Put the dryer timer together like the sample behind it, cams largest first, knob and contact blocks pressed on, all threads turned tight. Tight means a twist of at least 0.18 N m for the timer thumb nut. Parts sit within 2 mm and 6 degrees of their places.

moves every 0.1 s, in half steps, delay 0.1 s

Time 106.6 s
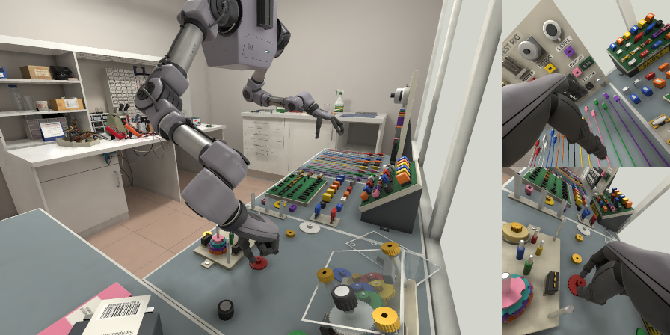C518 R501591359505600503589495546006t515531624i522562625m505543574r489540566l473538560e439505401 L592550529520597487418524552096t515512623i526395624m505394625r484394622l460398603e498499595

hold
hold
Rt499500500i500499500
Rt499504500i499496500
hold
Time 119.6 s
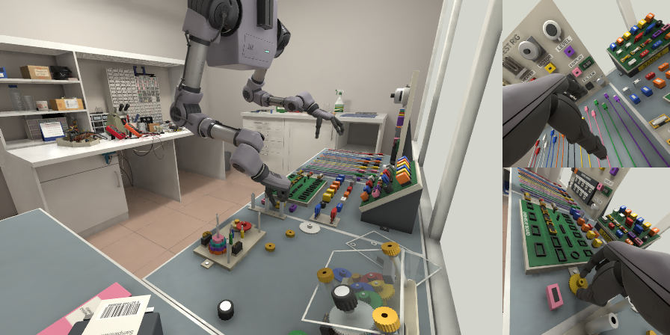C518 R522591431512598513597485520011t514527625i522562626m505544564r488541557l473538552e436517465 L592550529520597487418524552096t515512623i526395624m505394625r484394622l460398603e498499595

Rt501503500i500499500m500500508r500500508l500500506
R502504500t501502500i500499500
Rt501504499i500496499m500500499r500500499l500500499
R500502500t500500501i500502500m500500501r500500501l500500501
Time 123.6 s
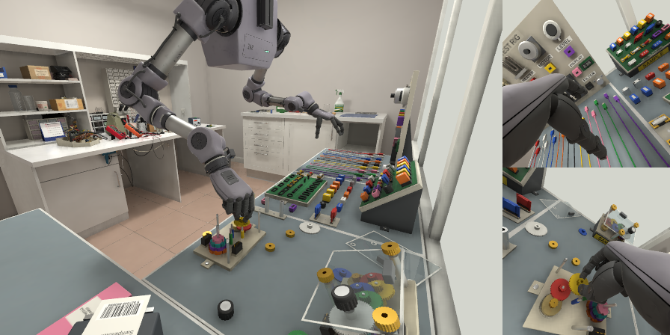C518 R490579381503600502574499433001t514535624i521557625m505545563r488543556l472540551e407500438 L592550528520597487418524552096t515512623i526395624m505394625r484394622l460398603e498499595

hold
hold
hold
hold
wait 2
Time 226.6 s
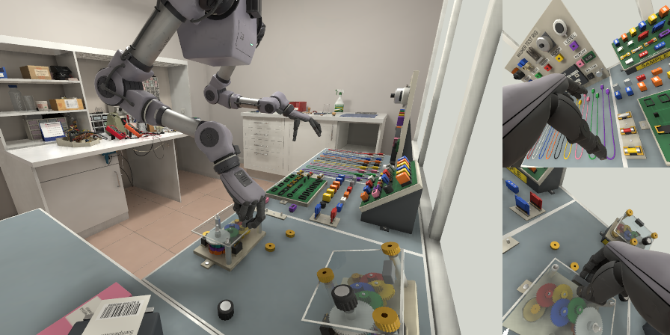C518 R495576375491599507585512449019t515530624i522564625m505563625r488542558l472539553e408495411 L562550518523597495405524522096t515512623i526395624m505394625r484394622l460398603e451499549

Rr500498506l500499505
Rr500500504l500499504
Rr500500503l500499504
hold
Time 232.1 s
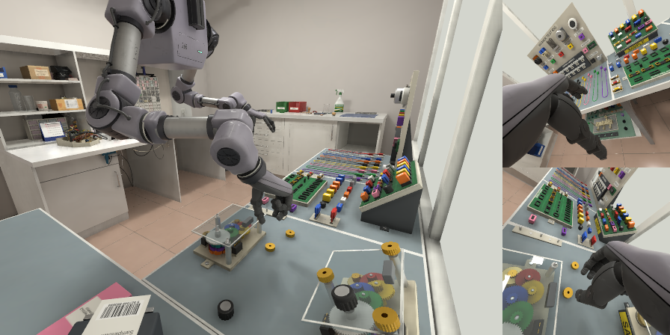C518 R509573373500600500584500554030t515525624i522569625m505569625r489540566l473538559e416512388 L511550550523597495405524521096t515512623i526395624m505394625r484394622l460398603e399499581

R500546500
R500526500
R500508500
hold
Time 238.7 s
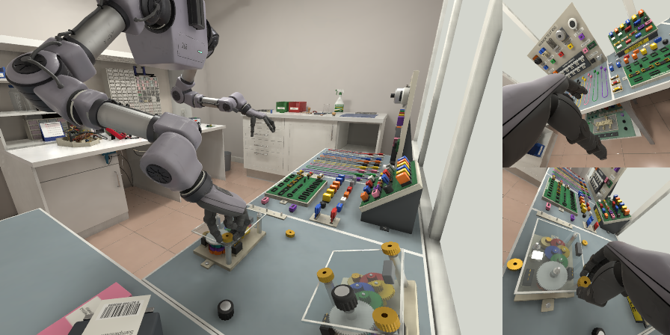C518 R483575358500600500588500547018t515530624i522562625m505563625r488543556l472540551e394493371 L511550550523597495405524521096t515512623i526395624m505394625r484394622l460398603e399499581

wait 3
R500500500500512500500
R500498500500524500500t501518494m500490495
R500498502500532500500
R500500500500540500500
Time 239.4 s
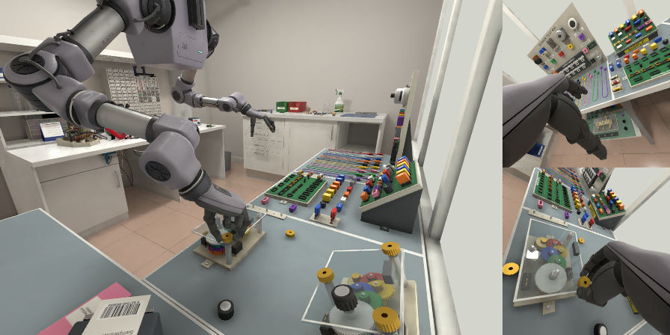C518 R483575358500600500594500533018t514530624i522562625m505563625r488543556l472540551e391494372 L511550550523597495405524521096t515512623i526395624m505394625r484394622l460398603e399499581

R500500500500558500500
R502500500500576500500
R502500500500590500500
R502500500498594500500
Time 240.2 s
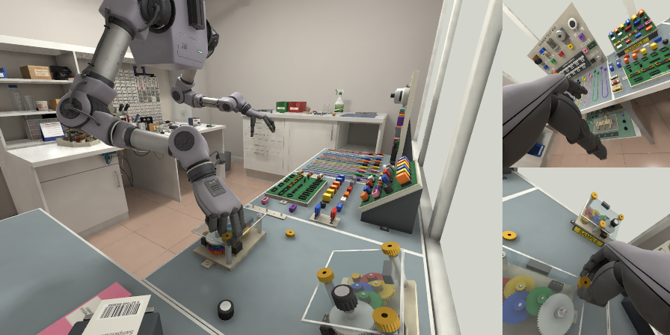C518 R484575358500600500557500418018t514530624i522562625m505563625r488543556l472540551e392515403 L511550550524597495405524521096t515512623i526395624m505394625r484394622l460398603e399499581

R500500498500606502500
R500500498500606502500
R500500498498606502500
R500500498500608502500
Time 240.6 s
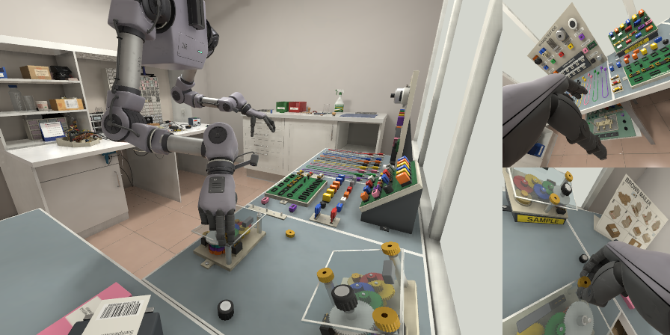C518 R484575358501600500481500402018t514530624i522562625m505563624r488543556l472540551e412522414 L511550550524597495405524521096t515512623i526395624m505394625r484394622l460398603e399499581

R500500498500604502500t504518495
R500500500501604504500
R500498500502590504500
R500498500502570502500
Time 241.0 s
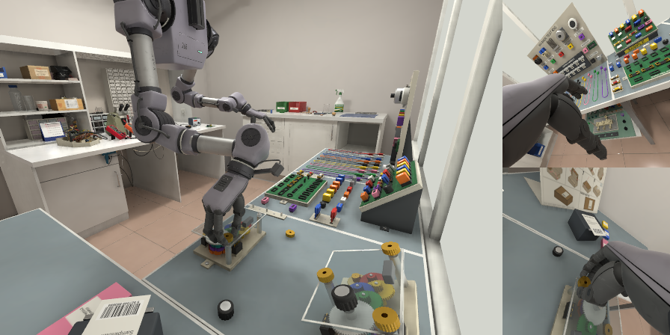C518 R484575357501600499425500433018t515530624i522562625m505563624r488543556l472540551e427522412 L511550550524597495405524521096t515512623i526395624m505394625r484394622l460398603e399499581

R500500500502540502500
R500500500502514502500
hold
hold
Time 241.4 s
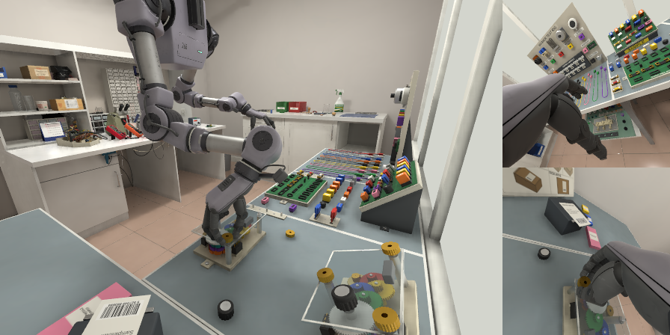C518 R484575357500600500411500454018t515530624i522562625m505563624r488543556l472540551e435520408 L511550550523597495405524521096t515512623i526395624m505394625r484394622l460398603e399499581

R502498500502472500500t501510497i500495499m500494498
R502498502502440500500t500501500i500499500m500499500
R502500502500416500500t500499500i500501500m500501500
R502500502500404500500
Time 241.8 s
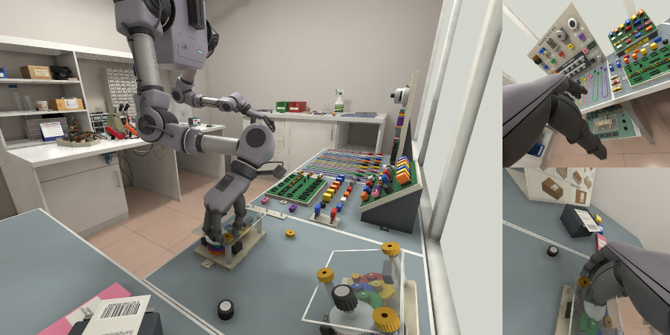C518 R484575357500600501428500430020t516529624i522564626m505564625r488543556l472540551e431521410 L511550550523597495405524521096t515512623i526395624m505394625r484394622l460398603e399499581

R500500502500398498500t500499500i500501500
R500500502500396498500t500499500m500501500
R500500502500396498500t500496500i500503500m500503500
R498500502500396498500m500503499
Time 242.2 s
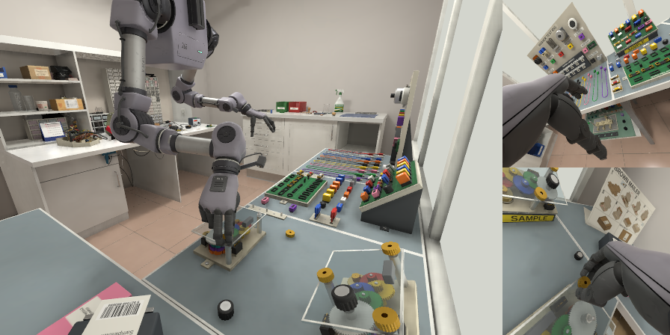C518 R484575358499600500506500400024t516527624i522565626m505566625r488543556l472540551e406521412 L511550550523597495405524521096t515512623i526395624m505394625r484394622l460398603e399499581

R498500502500396498500m500502499
R498500500502396500500m500501500r500498504l500499503
R498500500502396500500i500501500r500497506l500499504
R498500500502396498500r500498508l500499504
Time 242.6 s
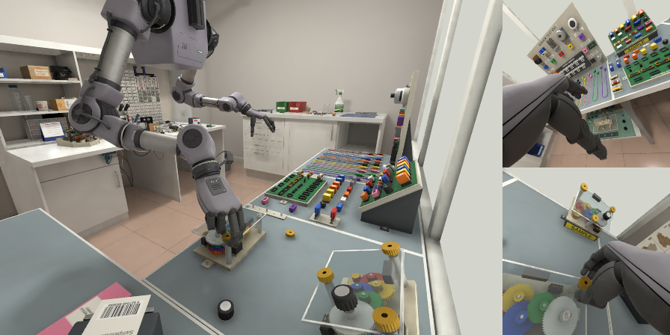C518 R484575358499600500569501427029t515524624i522568626m505568624r488541558l472539552e392514403 L511550550523597495405524521096t515512623i526395624m505394625r484394622l460398603e399499581

R498500500502402498500m500500501l500499505
R498500498502406500500r500500504
R498500496502410500500l500499504
R496500497502412500500r500500502
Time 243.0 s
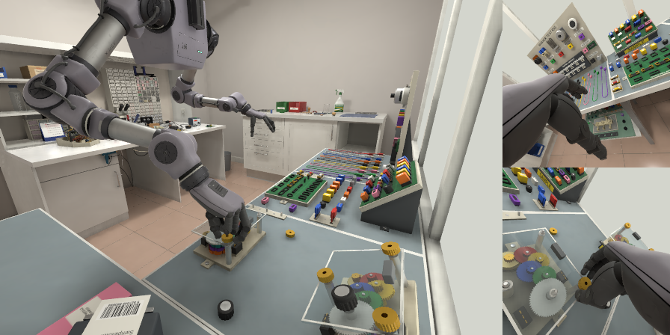C518 R484575358500600499600500499029t515524624i522568626m505568625r489540565l473538558e387499380 L511550550523597495405524521096t515512623i526395624m505394625r484394622l460398603e399499581

R496500497504412501500
R500500498504410501500t500501500
R502498500504404501500
R500496500502402502500
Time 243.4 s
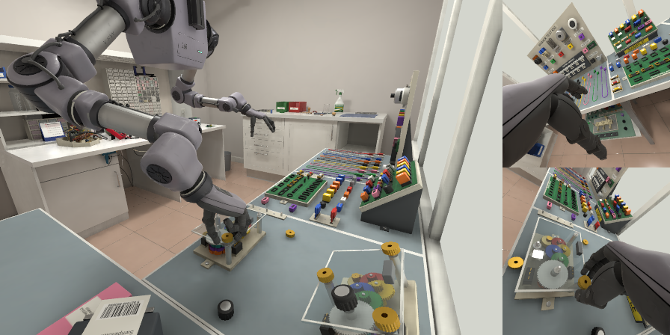C518 R483576358500600499578501562029t516525624i522568626m505568626r489540566l473538560e398495370 L511550550523597495405524521096t515512623i526395624m505394625r484394622l460398603e399499581

R500498500502396502500
R500498500504396501500i500498500m500498500
R500498500504398501500t499504500i500495500m500495500
R500498500502398504500i499494500m500495500
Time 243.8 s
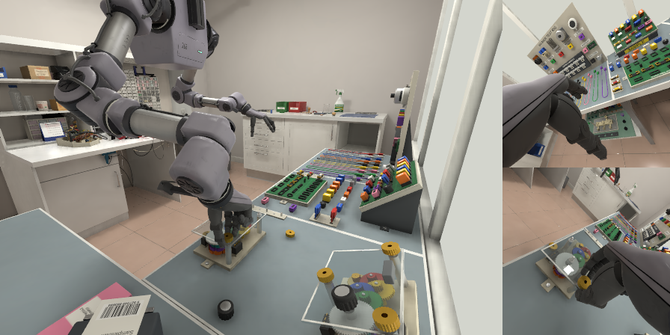C518 R483576358502600500523500597027t516525624i522568626m505568626r489540566l473538560e413501373 L511550550524597495405524521096t515512623i526395624m505394625r484394622l460398603e399499581

R500498500501410504500t500504500i499494500m500494500
R500496500501434504500t500504500i500499499m500500499
R498498500501482504500t501506499i500496499m500497499r500500499l500500499
R498498500501536504500t501513496i499492497m500494497r500500497l500500497
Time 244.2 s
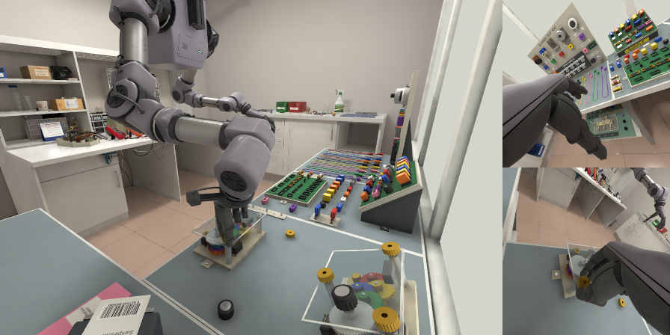C518 R483575358501600501470500595021t515528625i522564626m505564625r489540566l473538559e432506380 L511550550524597495405524521096t515512623i526395624m505394625r484394622l460398603e399499581

R498498500498574502500
R498500502500596500500r500500497
R498498502502602500500t502514496m500493497r500500497l500500498
R498498500502606500500t503516495i499492498m500493497l500500498
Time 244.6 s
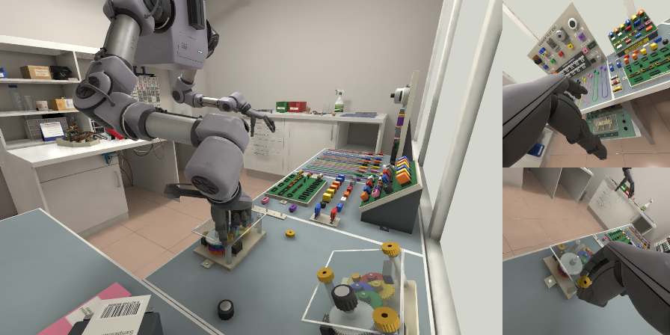C518 R483576358500600499533501595019t514529624i522563625m505563625r489540562l473538556e414501373 L511550550523597495405524521096t515512623i526395624m505394625r484394622l460398603e399499581

R500498502502604500500t504518495i499491498m500492497r500500497l500500498
R500498502500608500500t504519494i499491497r500500497l500500498
R500500502500602500500i499490497m500491497l500501498
R500500502500594498500t503518494r500501497l500501498
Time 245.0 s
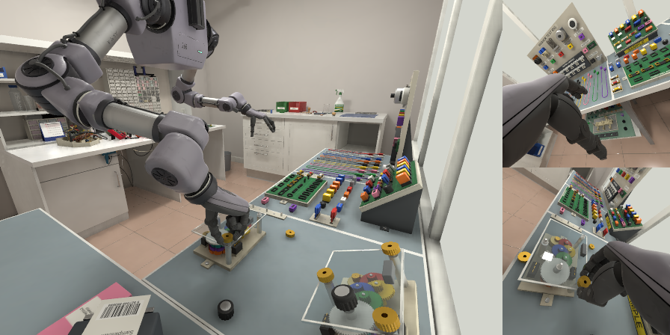C518 R483576358498600500589502546018t514530624i522563625m505563625r489540559l473538554e395494371 L511550550523597495405524521096t515512623i526395624m505394625r484394622l460398603e399499581

R500498502500590498500
R501498504500588498500m500491496l500501498
R502500504500590498500r500501499
R502500502500594498500
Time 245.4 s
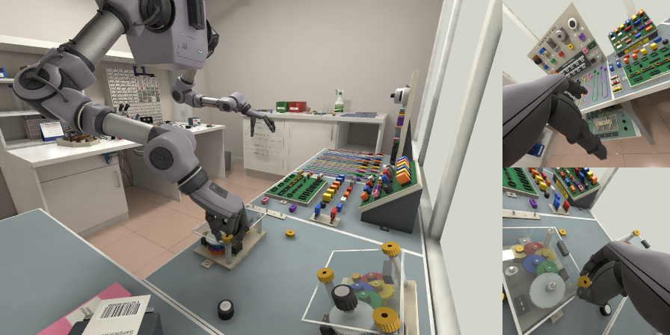C518 R483575358499600500600501490018t514530624i522563625m505563625r488541557l472539552e387498379 L511550550523597495405524521096t515512623i526395624m505394625r484394622l460398603e399499581

R502500502498600498500
R502500502498606500500
R504498499500606500500
R504498499500608500500
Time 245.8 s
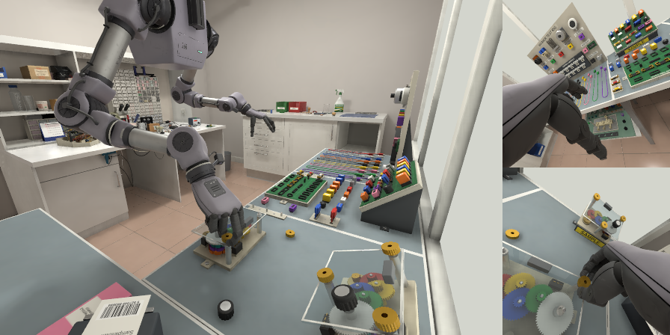C518 R484576358500600501560501420018t514530624i522563625m505563625r488542556l472539551e392514402 L511550550523597495405524521096t515512623i526395624m505394625r484394622l460398603e399499581

R502498500498606500500
R502498500498608502500
R502498500498606502500
R502498498498604502500
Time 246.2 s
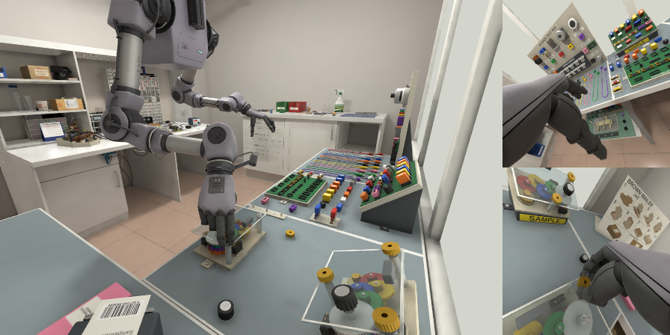C518 R484576358500600501487501401018t514530624i522563625m505563625r488542556l472539551e411522413 L511550550524597495405524521096t515512623i526395624m505394625r484394622l460398603e399499581

R502498498500606502500
R502498498500606502500
R502498500500594502500t505518494r500501500l500501500
R502498500500574502500
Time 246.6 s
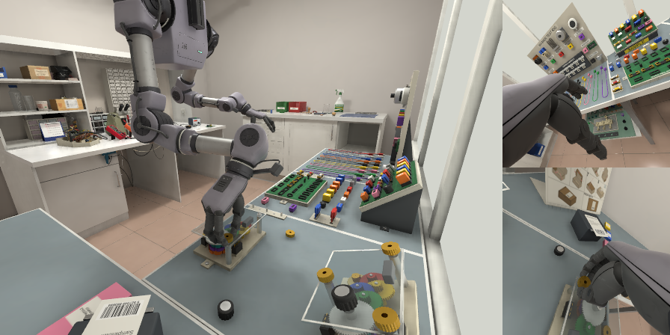C518 R484576357500600500423501436018t514530624i522563625m505563625r488542556l472540551e430521411 L511550550524597495405524521096t515512623i526395624m505394625r484394622l460398603e399499581

R500498500500546502500
R502498500500522502500
hold
Rt502515496i499491497m500493497
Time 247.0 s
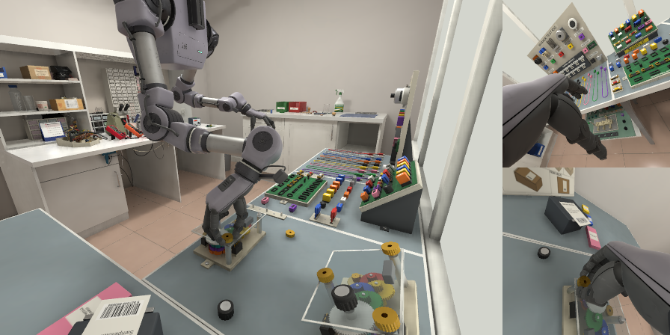C518 R484576358500600500411500454018t516530624i522563626m505563625r488543556l472540551e435520409 L511550550523597495405524521096t515512623i526395624m505394625r484394622l460398603e399499581

Rt502514496i499492497
R502498498500482498500t501507499i500496499m500497499
R502498500500454498500t501500500i500500501m500499500
R502498500500428498500t501500500i500501500m500501500
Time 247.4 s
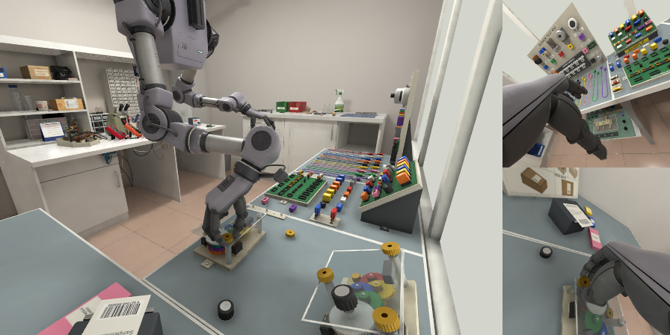C518 R484576358500600500420500440020t515529624i522564626m505563625r488543556l472540551e432521410 L511550550523597495405524521096t515512623i526395624m505394625r484394622l460398603e399499581

R504498499500410500500t500500499
R502500500500398500500t500499499i500500499m500500499
R500500502500396498500t500498500i500502500m500501500
R498500502500396498500t500496500i500504500m500503499
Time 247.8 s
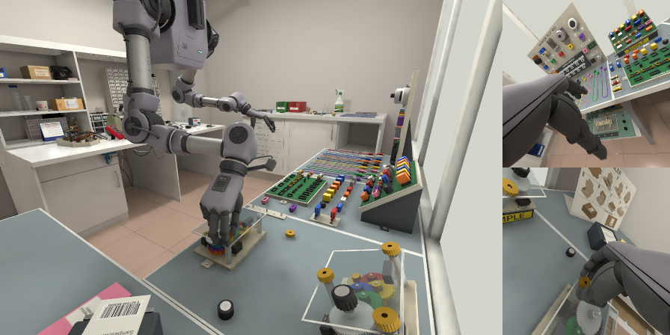C518 R484575358500600501479501402023t516528624i522565625m505565625r488543556l472540551e414522413 L511550550523597495405524521096t515512623i526395624m505394625r484394622l460398603e399499581

R498500502500396498500
R498500502500394498500t500498500i500503500m500502500r500499501l500499501
R496500502500398498500r500499505l500499504
R496500502500396498500r500497507l501498506
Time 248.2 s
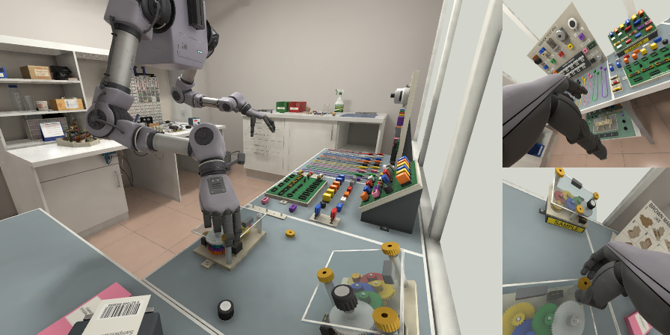C518 R484575358500600500554500416029t516525624i522569626m505568625r488542558l472540552e394516405 L511550550523597495405524521096t515512623i526395624m505394625r484394622l460398603e399499581

R498500500502394500500t499500501r500498507l501498506
R498500498502398500500r500499505
R498500498502404500500m500501500r500500503l500499502
R496502499502406500500l500500501
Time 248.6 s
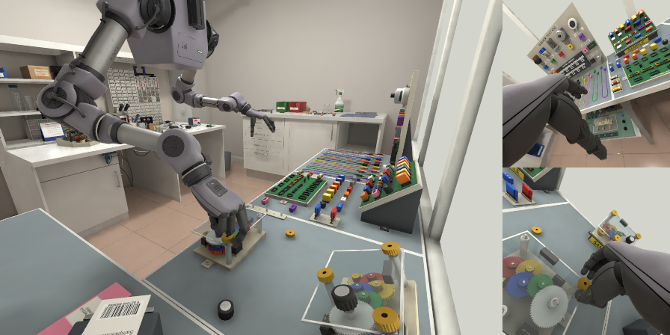C518 R484575358500600499597500477029t515524625i522569626m505568625r489540565l473537558e386503386 L511550550523597495405524521096t515512623i526395624m505394625r484394622l460398603e399499581

R496502499504414499500r500500501l500500501
R498500496504414501500
R500498498502412502500
R500498498502406500500
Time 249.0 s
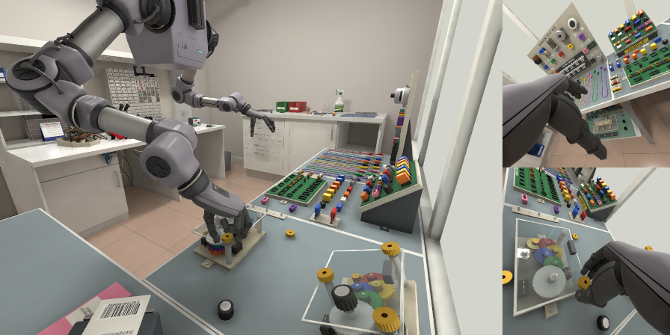C518 R483576358500600499591501540030t515525625i522569626m505569625r489540566l473537559e393494372 L511550550523597495405524521096t515512623i526395624m505394625r484394622l460398603e399499581

R498498500504402501500
R500498500504398501500
R500498500502394502500
R500498500502394502500t500505500i500496500m500497500
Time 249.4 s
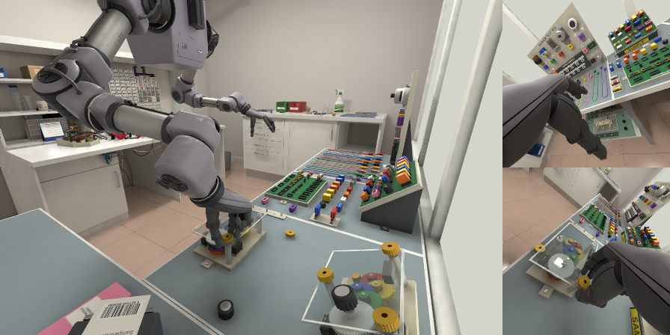C518 R483576358501600499548500588030t515525625i522569626m505569625r489540566l473537559e405497371 L511550550524597495405524521096t515512623i526395624m505394625r484394622l460398603e399499581

R500498500502396504500t500507500i499494500m500495500
R500498502501406504500
R500498502501424504500t500506499i500499499m500495500
R498498500501460504500t500501499m500495500
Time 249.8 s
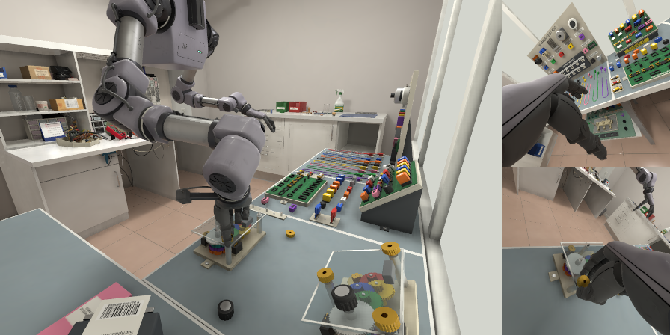C518 R483575357502600500473501596021t515529625i522565626m505565625r489540566l473537559e430506379 L511550550524597495405524521096t515512623i526395624m505394625r484394622l460398603e399499581

R498498502501514504500t500505498i500496499m500499499
R498500502501560504500t501513497i499492499m500496498r500500498l500500498
R498500500500588502500t501521494i499489498m500494497r500500497
R498500502500600500500t503523493i499489497m500492497l500500497
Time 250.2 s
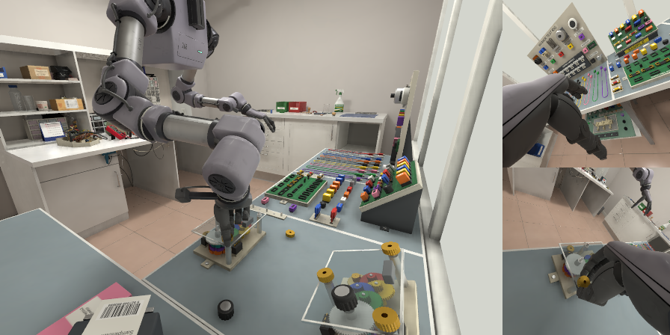C518 R483575357500600499497501600019t514530624i522564625m505564625r489540565l473537558e427505378 L511550550523597495405524521096t515512623i526395624m505394625r484394622l460398603e399499581

R499500504502604500500t503521493r500500497
R501500504502604498500m500491496r500500497l500500498
R501500504502606498500t504521493l500500498
R501500504502604498500r500500497l500500498
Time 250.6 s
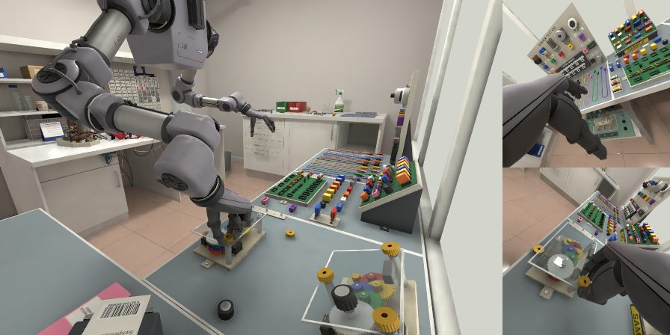C518 R483576358499600499574501567018t514531624i522564625m505563625r489540561l473537555e400495370 L511550550523597495405524521096t515512623i526395624m505394625r484394622l460398603e399499581

R500500502500596498500
R502500504500590498500t505521493m500492497r500501497l500501498
R502500504502588498500
R502500504500590498500
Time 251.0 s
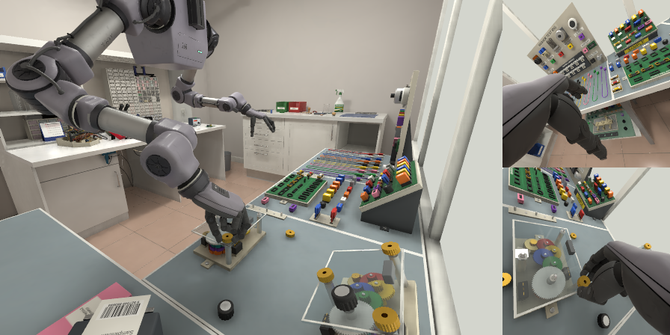C518 R483575358499600500599501513018t514531625i522564625m505563625r488541558l473538553e390495374 L511550550523597495405524521096t515512623i526395624m505394625r484394622l460398603e399499581

R504500503500592498500r500501498l500501498
R504500501500598498500
R504500501498602500500
R506500501498606500500
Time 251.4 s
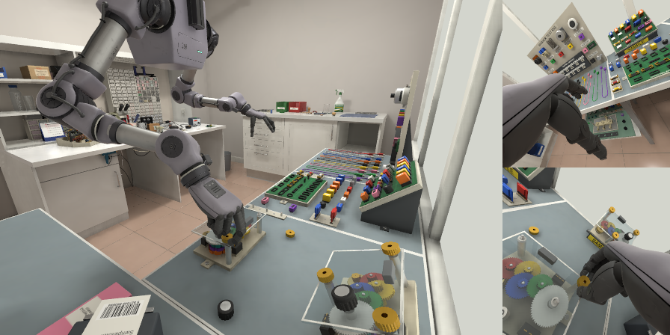C518 R483576358500600501580501439018t515531625i522564625m505563625r488542556l472539551e388509396 L511550550523597495405524521096t515512623i526395624m505394625r484394622l460398603e399499581

R506500499498608500500
R504500499498608500500
R504500498498606500500
R504500498500608500500
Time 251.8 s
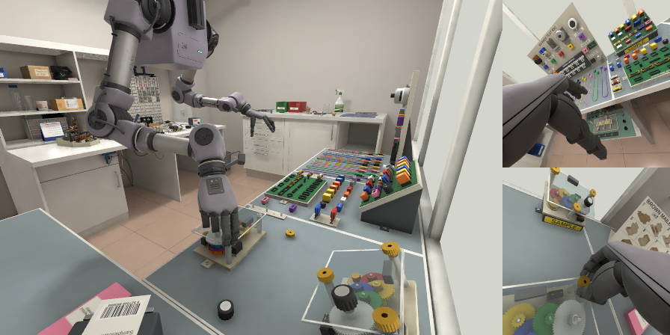C518 R484576358501600500514500401018t515531625i522563625m505563625r488542556l472539551e403520411 L511550550524597495405524521096t515512623i526395624m505394625r484394622l460398603e399499581

R504498498500608502500
R504498498500606502500
R504500498498606502500
R502498498500598502500
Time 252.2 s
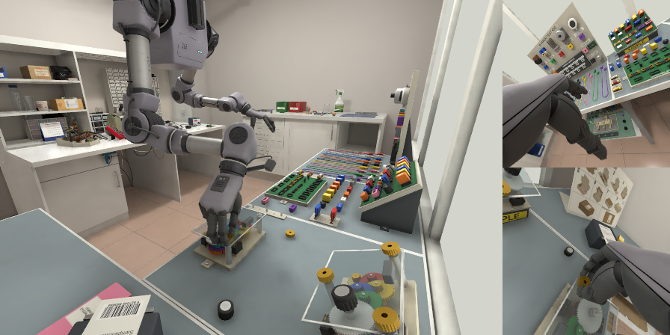C518 R484576358501600501448501414018t515531625i522564625m505563625r488542556l472539551e419522413 L511550550524597495405524521096t515512623i526395624m505394625r484394622l460398603e399499581

R502498498500582502500
R502498498500560502500
R502498498500530502500
R502498498500510502500
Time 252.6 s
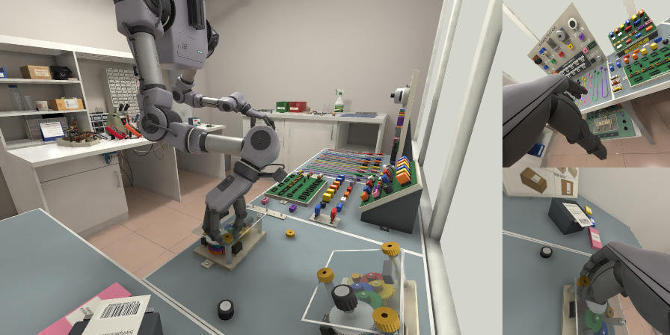C518 R484576358501600500412501453018t515531625i522564625m505563625r488542556l472539551e435520409 L511550550523597495405524521096t515512623i526395624m505394625r484394622l460398603e399499581

hold
hold
R502498498500472500500t503514496i499492498m500495498r500501500l500501500
R502498498500442500500t501503499i500498499m500499499r500501500l500501500
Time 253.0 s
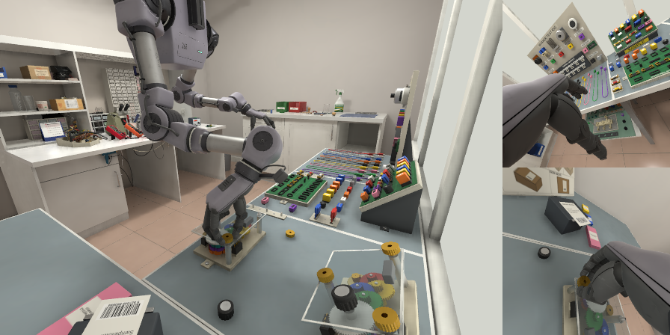C518 R484576358500600500415500447018t515531625i522564626m505564625r488542556l472539551e434520409 L511550550523597495405524521096t515512623i526395624m505394625r484394622l460398603e399499581

R502500498500418500500t500499500i500501500m500501500r500499500l500499500
R502500498500404500500r500499500l500499500
R502498500500396498500t500499500i500501500m500501500
R498500502500394498500i500502500
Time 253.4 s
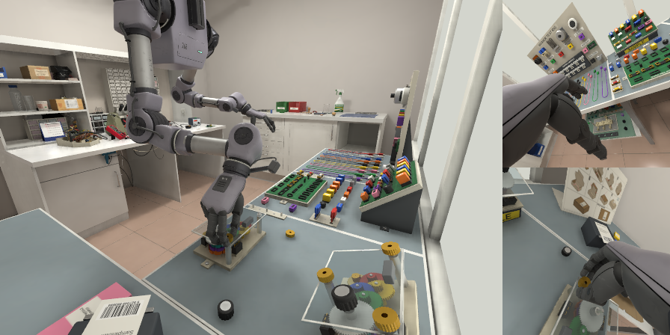C518 R484575357500600501468501405022t515528625i522565626m505566625r488542556l473539551e417522413 L511550550523597495405524521096t515512623i526395624m505394625r484394622l460398603e399499581

R496500502500396500500t499497500i500504500m500503500
R498500502500398500500t500495500i500504500m500505500r500499504l500499503
R498500502500396498500t500495499m500504500r500499505l500499505
R496502502502398498500t500498499m500501500r500499508
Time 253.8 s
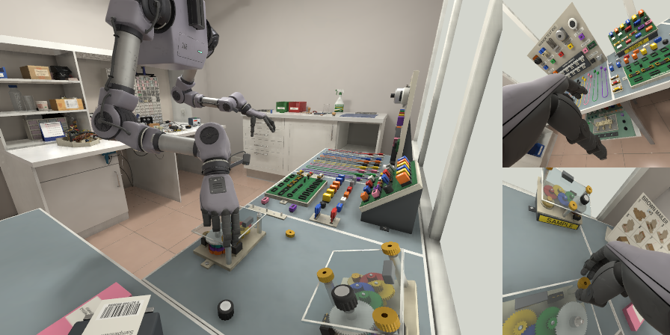C518 R484575358499600500544500410030t515524625i522569626m505570625r488541559l473538554e397517407 L511550550523597495405524521096t515512623i526395624m505394625r484394622l460398603e399499581

R496502501502396498500l500499505
R498500500502398498500t500501500r500500505l500500504
R498500500502402500500
R498500498502406500500
